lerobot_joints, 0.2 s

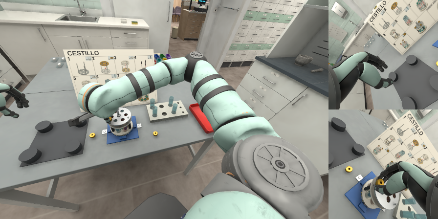R joints 96 49 -80 118 92 -109 138, 493 -79 115, -1 0 -100, 98 -20 -1, 15, tips 14 26 104, 20 54 105, 5 54 105. L joints 120 62 -103 98 103 -55 61, 587 134 202, 0 0 -100, -94 34 0, 29, tips 12 -19 104, 20 -61 105, 5 -61 105. Torso joints 220. Base. Camera 142 -52 494, 52 -47 -71, -60 -79 9
{"right_j1.pos": 96.5, "right_j2.pos": 49.2, "right_j3.pos": -79.8, "right_j4.pos": 117.6, "right_j5.pos": 92.2, "right_j6.pos": -109.0, "right_j7.pos": 137.8, "right_grip.pos": 19, "right_thumb_x.pos": 14.0, "right_thumb_y.pos": 26.2, "right_thumb_z.pos": 104.4, "right_index_x.pos": 20.2, "right_index_y.pos": 54.2, "right_index_z.pos": 105.2, "right_middle_x.pos": 5.1, "right_middle_y.pos": 54.4, "right_middle_z.pos": 105.0, "left_j1.pos": 119.6, "left_j2.pos": 62.5, "left_j3.pos": -103.1, "left_j4.pos": 98.1, "left_j5.pos": 103.3, "left_j6.pos": -55.3, "left_j7.pos": 60.5, "left_grip.pos": 37, "left_thumb_x.pos": 12.1, "left_thumb_y.pos": -18.6, "left_thumb_z.pos": 104.3, "left_index_x.pos": 19.8, "left_index_y.pos": -60.7, "left_index_z.pos": 105.5, "left_middle_x.pos": 5.0, "left_middle_y.pos": -60.6, "left_middle_z.pos": 105.3, "t1.pos": 219.6, "forward.pos": 0.0, "left.pos": 0.0, "turn_left.pos": 0.0}

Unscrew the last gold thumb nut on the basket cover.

{"right_j1.pos": 86.9, "right_j2.pos": 55.9, "right_j3.pos": -70.8, "right_j4.pos": 120.6, "right_j5.pos": 81.5, "right_j6.pos": -90.6, "right_j7.pos": 101.3, "right_grip.pos": 0, "right_thumb_x.pos": 14.0, "right_thumb_y.pos": 35.3, "right_thumb_z.pos": 101.4, "right_index_x.pos": 19.2, "right_index_y.pos": 49.2, "right_index_z.pos": 104.2, "right_middle_x.pos": 5.1, "right_middle_y.pos": 49.4, "right_middle_z.pos": 103.0, "left_j1.pos": 119.6, "left_j2.pos": 62.5, "left_j3.pos": -103.1, "left_j4.pos": 98.0, "left_j5.pos": 103.3, "left_j6.pos": -55.3, "left_j7.pos": 60.5, "left_grip.pos": 37, "left_thumb_x.pos": 12.2, "left_thumb_y.pos": -18.3, "left_thumb_z.pos": 104.4, "left_index_x.pos": 19.6, "left_index_y.pos": -61.2, "left_index_z.pos": 105.5, "left_middle_x.pos": 4.9, "left_middle_y.pos": -59.8, "left_middle_z.pos": 105.3, "t1.pos": 219.6, "forward.pos": 0.0, "left.pos": 0.0, "turn_left.pos": 0.0}
